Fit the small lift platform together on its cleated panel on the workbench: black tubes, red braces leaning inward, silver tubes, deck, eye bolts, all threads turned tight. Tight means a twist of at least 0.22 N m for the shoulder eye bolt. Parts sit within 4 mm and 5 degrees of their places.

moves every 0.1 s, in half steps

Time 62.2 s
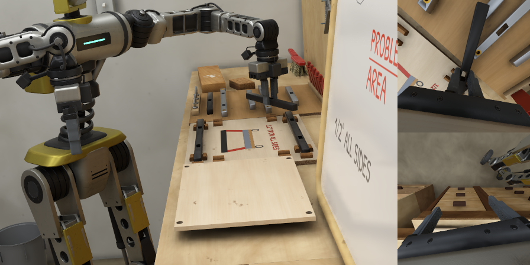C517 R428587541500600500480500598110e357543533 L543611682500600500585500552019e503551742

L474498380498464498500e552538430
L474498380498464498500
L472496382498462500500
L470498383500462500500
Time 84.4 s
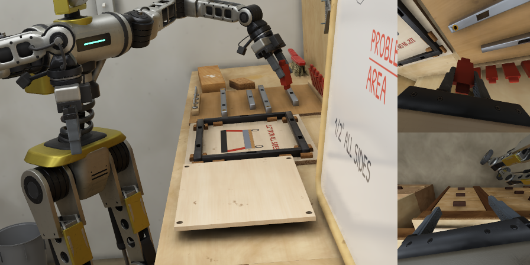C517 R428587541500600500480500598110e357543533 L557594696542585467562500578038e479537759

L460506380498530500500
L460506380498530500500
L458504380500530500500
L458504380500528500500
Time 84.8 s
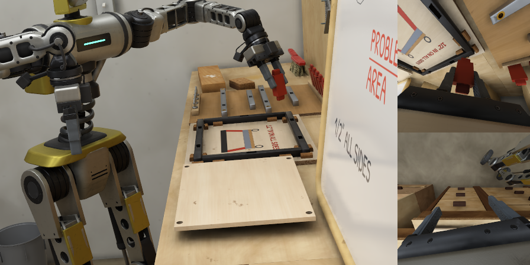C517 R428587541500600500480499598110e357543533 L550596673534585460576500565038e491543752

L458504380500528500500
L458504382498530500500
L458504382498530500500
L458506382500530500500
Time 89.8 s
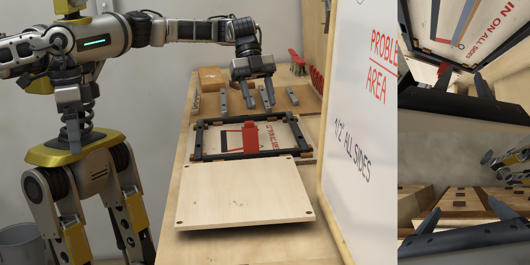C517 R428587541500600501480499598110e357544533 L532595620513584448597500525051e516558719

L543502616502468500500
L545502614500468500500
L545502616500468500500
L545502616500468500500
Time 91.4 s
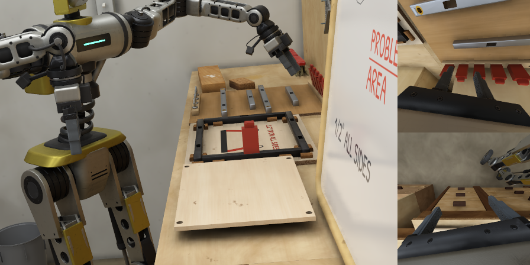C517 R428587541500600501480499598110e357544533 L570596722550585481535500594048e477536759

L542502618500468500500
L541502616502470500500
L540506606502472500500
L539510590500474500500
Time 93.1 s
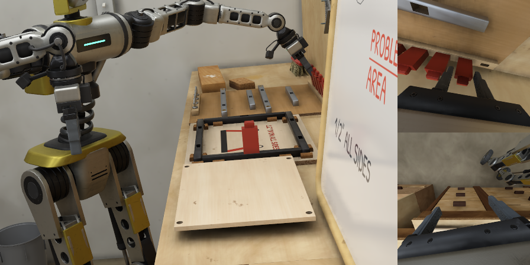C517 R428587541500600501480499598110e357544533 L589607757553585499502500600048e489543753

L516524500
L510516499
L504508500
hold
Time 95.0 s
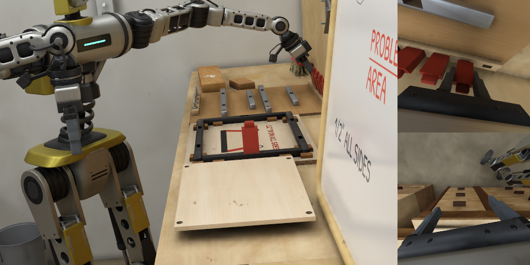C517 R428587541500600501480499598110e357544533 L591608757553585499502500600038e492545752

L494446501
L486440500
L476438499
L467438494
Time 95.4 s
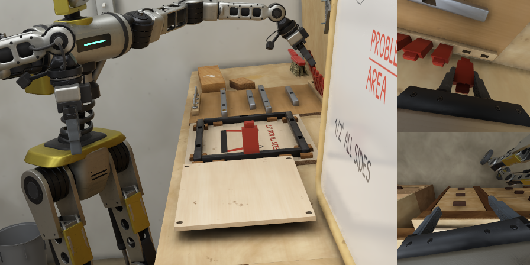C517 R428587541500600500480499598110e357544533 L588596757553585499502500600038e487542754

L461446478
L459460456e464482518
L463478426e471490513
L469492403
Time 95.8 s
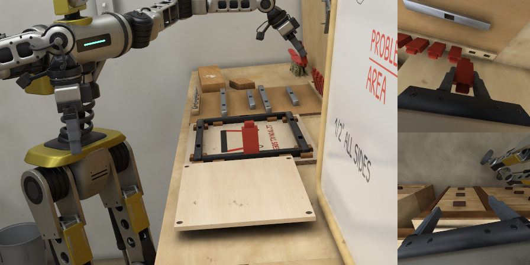C517 R428587541500600500480500598110e357544533 L580587748553584499502500600038e479538758

L473504386
L476508378
L475510372
L476510374
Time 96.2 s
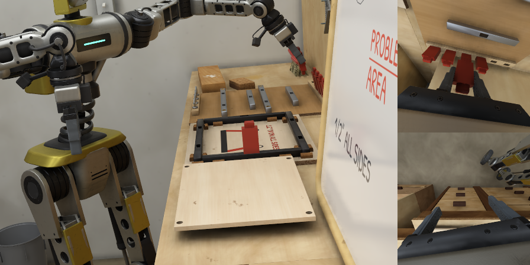C517 R428587541500600500480499598110e357544533 L575589722553585499502500600038e482538757

L476510374
L476510374
L476510374
L476510374
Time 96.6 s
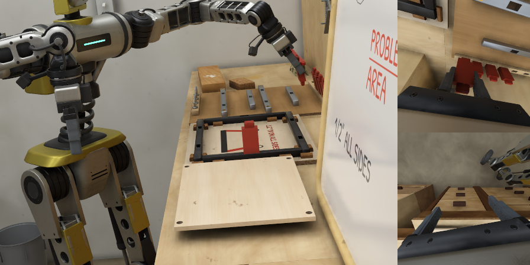C517 R428587541500600500480500598110e357544533 L569592694553585499502500600038e494544750

L476510374498500500500
L478510374
L478510376e567544414
L476508376e562536404
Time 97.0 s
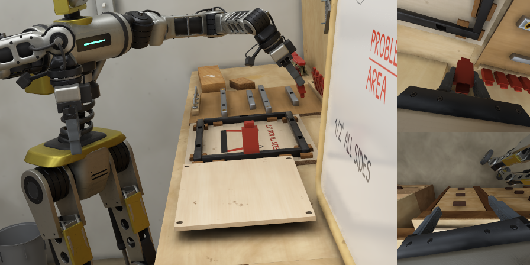C517 R428587541500600500480500598110e357544533 L564595667553585499502500600038e508554735

L476508374
L474510374
L474512374
L476510376
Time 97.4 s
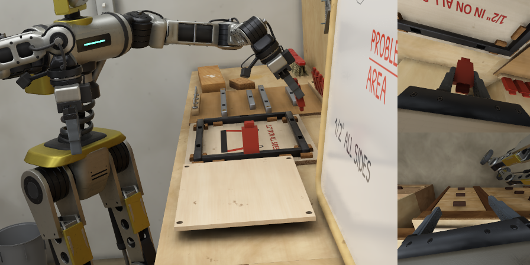C517 R428587541500600500480500598110e357544533 L559597640553585499502500600038e519562711

L476510378
L477512384e507508386
L479514404e499504407
L484514427e494508430
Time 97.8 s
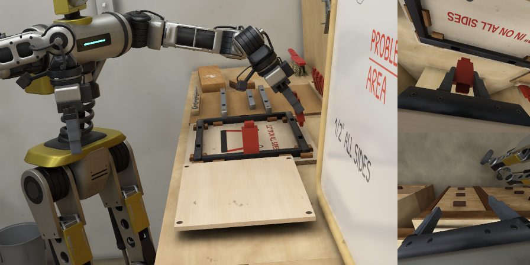C517 R428587541500600500480499598110e357543533 L555600615553585499502500600038e520565687

L491514457e495506458
L496510478
L499504494
hold
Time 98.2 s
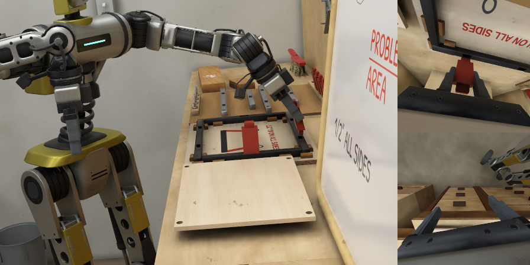C517 R428587541500600501480499598110e357544533 L553603609553585498502501600038e520566681

hold
hold
L498498500
L498500500
L498504500
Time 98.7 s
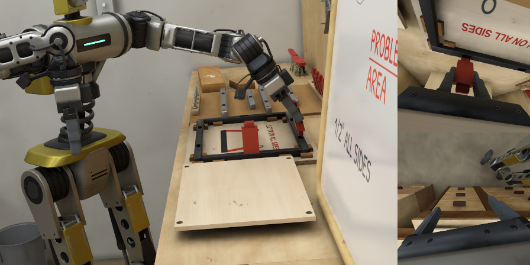C517 R428587541500600501480499598110e357544533 L553603609553585498502501600038e520566681

L498506500
L498508500
L498510500502500500500
L498514500
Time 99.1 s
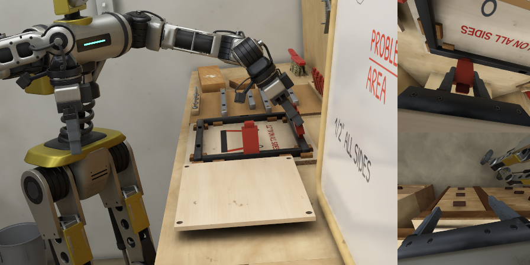C517 R428587541500600501480499598110e357544533 L553606609553585499502500600038e519567681

L498516500
L500514500
L500510500
hold
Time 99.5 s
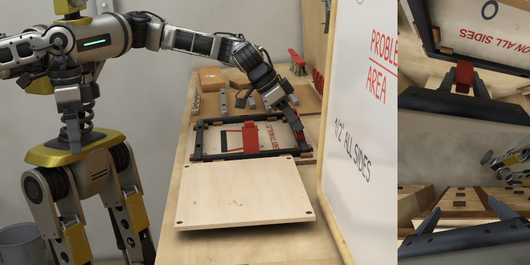C517 R428587541500600501480499598110e357544533 L553609609553585499502500600038e519569681

hold
L500502500500500500513
hold
hold
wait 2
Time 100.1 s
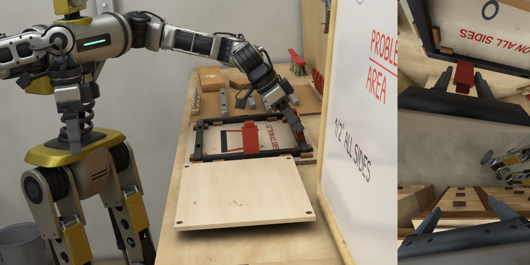C517 R428587541500600501480499598110e357544533 L553609609553585499502500600051e519569681

hold
L496494500
L494486501
L494472501
L492460501
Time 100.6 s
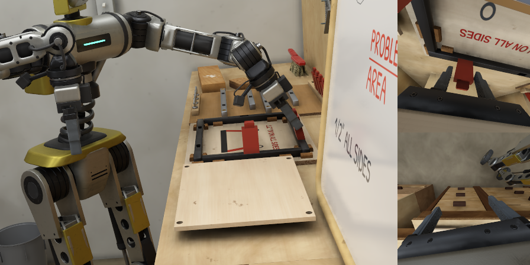C517 R428587541500600501480499598110e357544533 L552606609553585499502500600051e519568681

L492444501
L494434503
L500434514e509466507
L508444531
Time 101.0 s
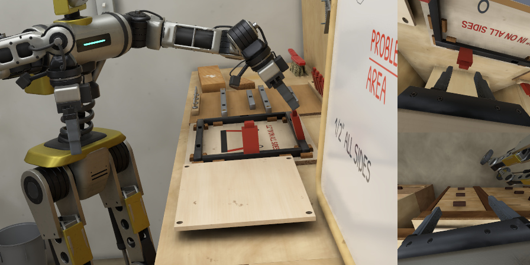C517 R428587541500600501480499598110e357544533 L551593610553585499502500600051e521562682

L515462559
L519480582
L524498604
L527506616
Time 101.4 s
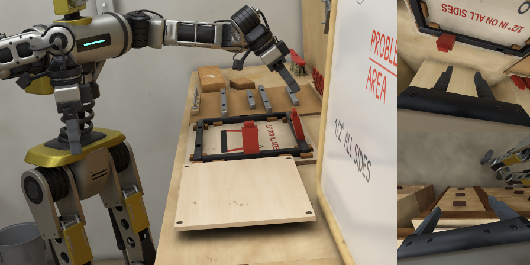C517 R428587541500600501480499598110e357544533 L555588627553585499502500600051e521560697

L530510619e479488619
L530510619
L528508620
L528508620500500502497
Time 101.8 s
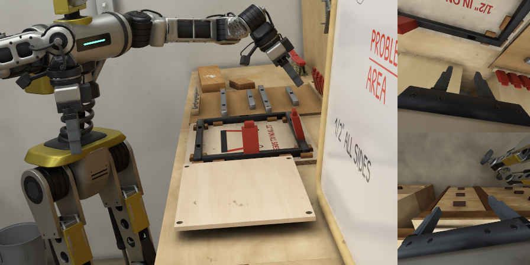C517 R428587541500600501480499598110e357543533 L561590653553585499502500600051e515557723

L528510620
L528510620
L528508620
L528508620
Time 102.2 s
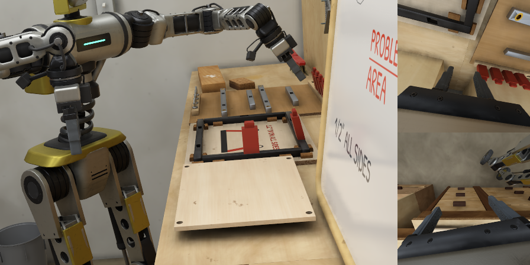C517 R428587541500600501480499598110e357543533 L567592680553585499503500600048e502550743

L528510622
L530510621
L530508619e446470538
L528508620
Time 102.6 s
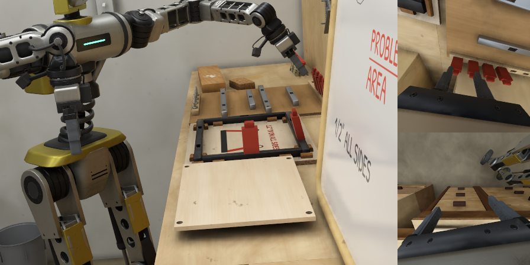C517 R428587541500600501480499598110e357544533 L573594706553585499502500600048e490541753

L528508620
L528510618
L528514607
L529518595
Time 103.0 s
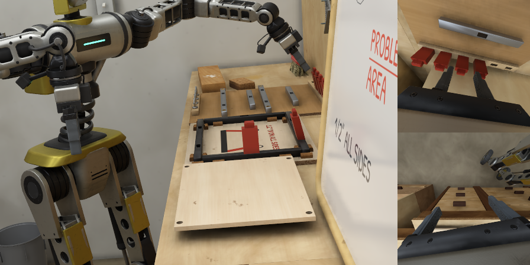C517 R428587541500600501480499598110e357544533 L580596731553585499502500600048e484538756

L526520571
L521522546
L516520520
L511516505
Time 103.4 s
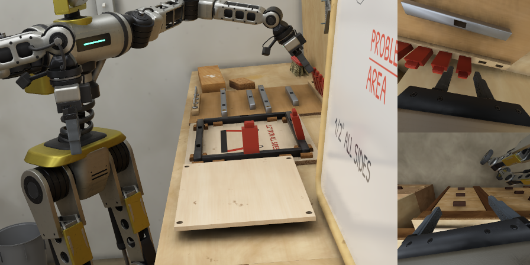C517 R428587541500600501480499598110e357544533 L584601742553585499502500600048e486539755

L506508499
L502502500
L500500500
hold
L500502500
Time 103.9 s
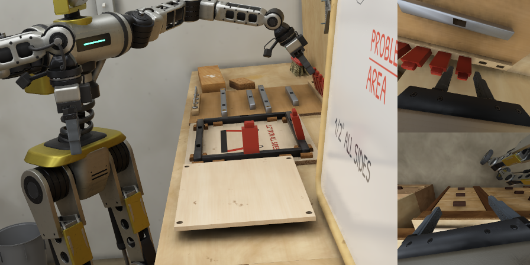C517 R428587541500600501480499598110e357544533 L585602742553585499502500600048e487540755

L504508500
L510514499
L516524498
L520530500
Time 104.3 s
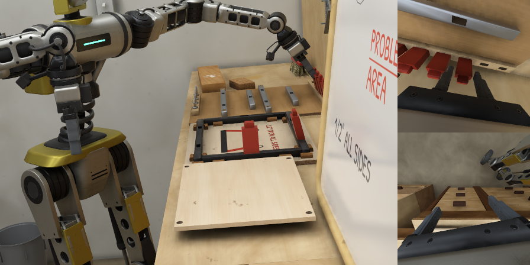C517 R428587541500600501480499598110e357544533 L588606742553585499502500600048e489541754

L518528500500500498500
L514524500
L510516501
L506508499
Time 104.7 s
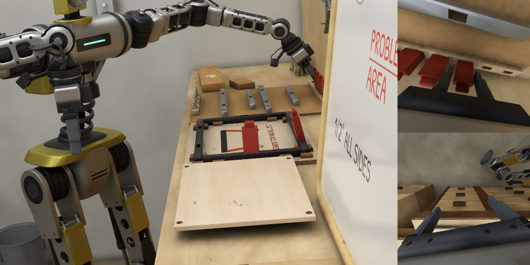C517 R428587541500600501480499598110e357544533 L591610742553585499502500600048e492544751

hold
L500500500
L500500500500500500460
L500500500500500500460
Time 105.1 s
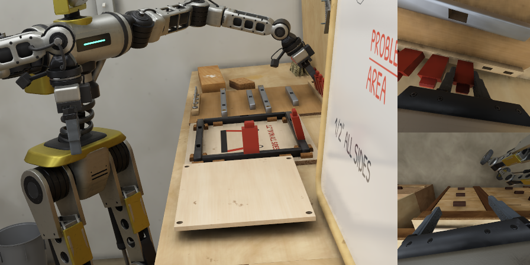C517 R428587541500600501480499598110e357544533 L591610742553585499502500600038e492544751

L500500500500500500462
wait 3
L500494500
L500486500
L500470500
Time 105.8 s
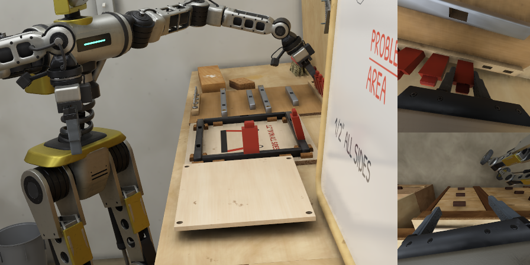C517 R428587541500600501480499598110e357544533 L591609742553585499502500600038e492544751

L498460500
L494450501
L488444499
L475442497
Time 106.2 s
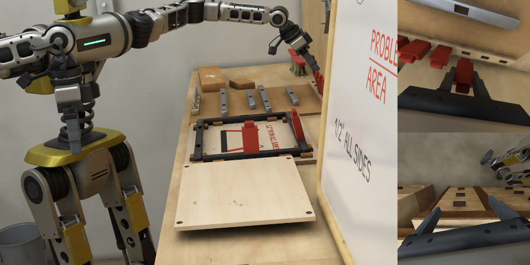C517 R428587541500600500480499598110e357544533 L589598742553585499502500600038e490542753

L463448490
L455460473e462484520
L452474451
L455490423
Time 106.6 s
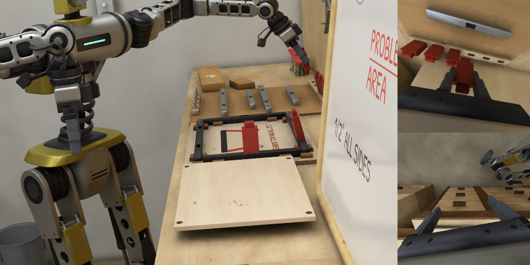C517 R428587541500600500480500598110e357543533 L579591734553585499502500600038e482538757

L458502400
L463508385
L464512381
L466512381
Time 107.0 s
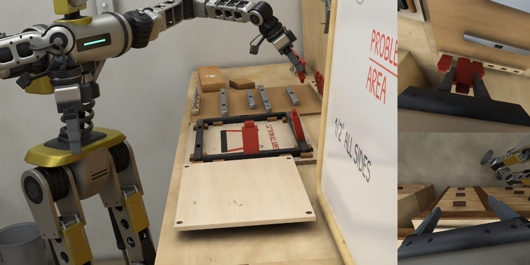C517 R428587541500600500480499598110e357543533 L571593710553585499502499600038e485538756

L464512381
L464512381
L464512381
L464514381
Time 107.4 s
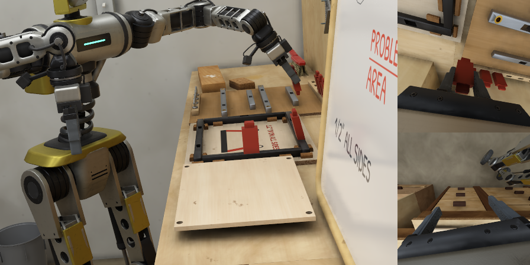C517 R428587541500600500480500598110e357543533 L563596684553585499502500600038e496546748

L464512381
L466512383498500500500
L467514389e555544421
L471516409e544534425
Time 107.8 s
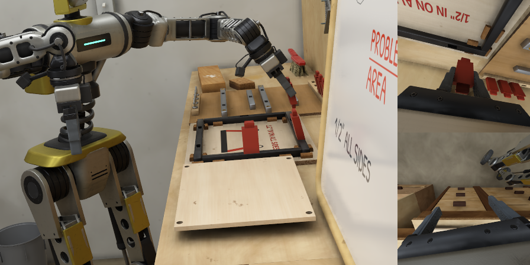C517 R428587541500600500480499598110e357544533 L556600659553585499502500600038e510557732

L480516432e530526442
L487516459
L494510481
L495506494
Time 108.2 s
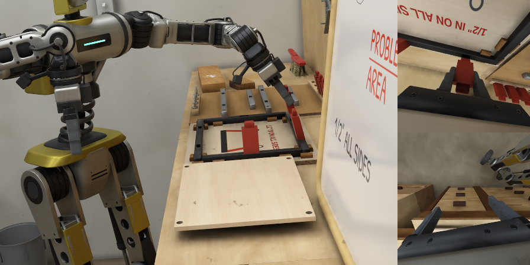C517 R428587541500600501480499598110e357544533 L554603652553585499502500600038e514561724

hold
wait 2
L500498500
L500500500
L500502500502500500500
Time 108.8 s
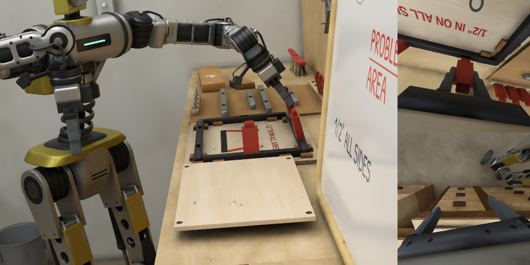C517 R428587541500600501480499598110e357544533 L554604652553585499502500600038e514561724

L500504500
L500506500
L500510500
L500514500
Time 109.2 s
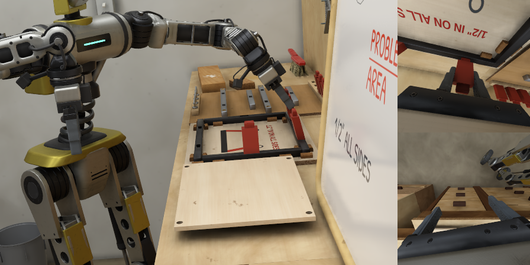C517 R428587541500600501480499598110e357544533 L554606652553585499502500600038e514562723

L498516500
L498516500
L500510500
hold
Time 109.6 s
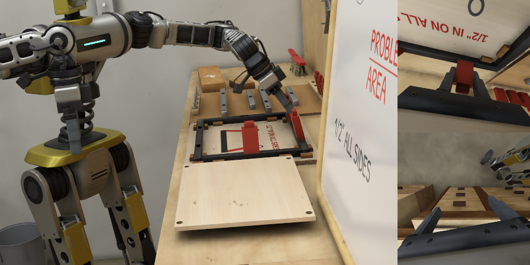C517 R428587541500600501480499598110e357544533 L554609652553585499502500600038e514563723

hold
L500502500500500500513
hold
hold
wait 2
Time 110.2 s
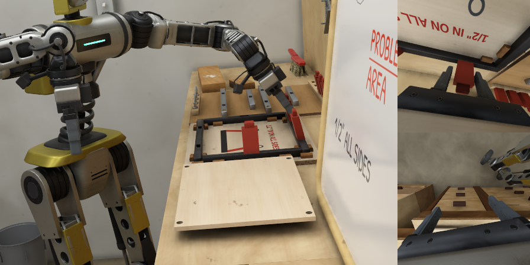C517 R428587541500600501480499598110e357544533 L554609652553585499502500600051e514563723

L498500500
hold
hold
hold
L498494500
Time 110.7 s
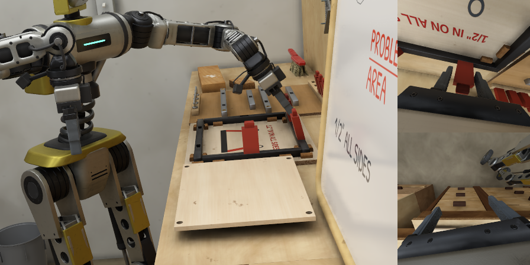C517 R428587541500600501480499598110e357544533 L554609652553585499502500600051e514563723

L496486500
L494474501
L492460501
L492444501
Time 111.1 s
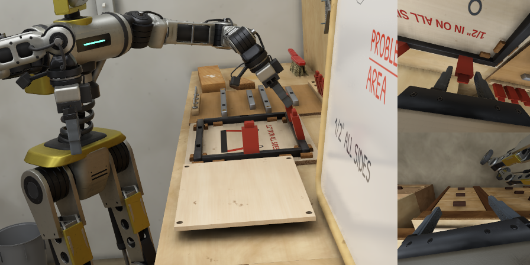C517 R428587541500600501480499598110e357544533 L552602652553585499502500600051e514562724

L494434503
L502434514
L511446529
L522466554
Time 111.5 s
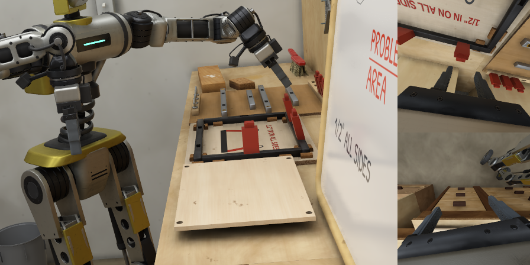C517 R428587541500600501480499598110e357544533 L554589656553585499502500600051e514557726

L531484577
L537500596
L543510608500500500497
L545516614
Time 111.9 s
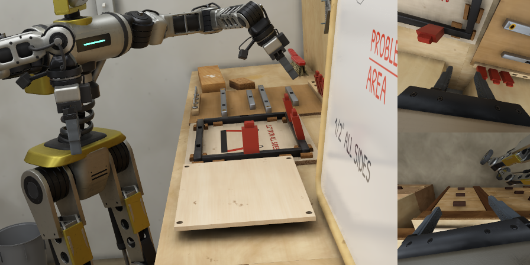C517 R428587541500600501480499598110e357544533 L562590678553585499502500600048e504551741

L545516614
L545514612
L543514612
L543514614e459478529
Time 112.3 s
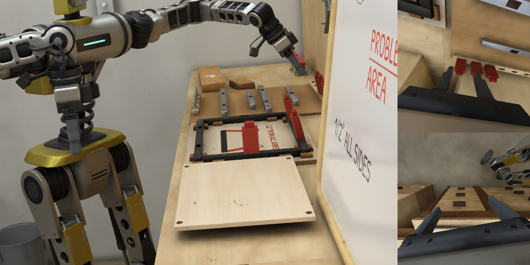C517 R428587541500600501480499598110e357544533 L572593702553585499502500600048e492542752

L545516612
L544518602
L541524590
L536524566
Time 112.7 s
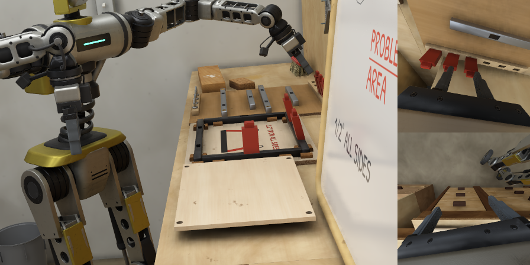C517 R428587541500600501480499598110e357544533 L581597724553585499502500600048e487540754

L529524543
L520520520
L511516505
L504508500
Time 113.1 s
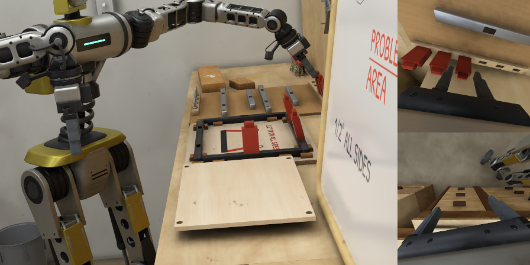C517 R428587541500600501480499598110e357544533 L585602727553585499502500600048e489541753

hold
L500500500
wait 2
L504506500
L510516499
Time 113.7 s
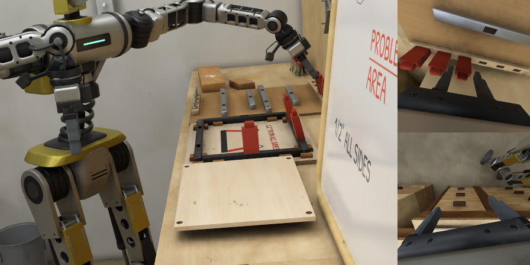C517 R428587541500600501480499598110e357543533 L586603727553585499502500600048e490542753

L516526498
L520530498
L518528498
L514524498
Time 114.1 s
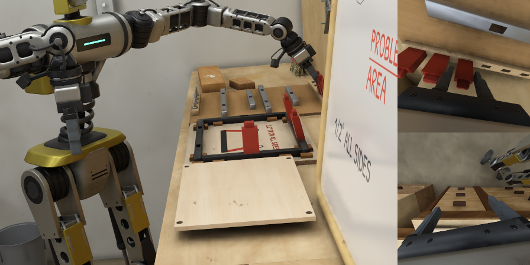C517 R428587541500600501480499598110e357543533 L589609727553585499502500600048e494544750

L510516501
L506508501
hold
hold
L500500498498500500460
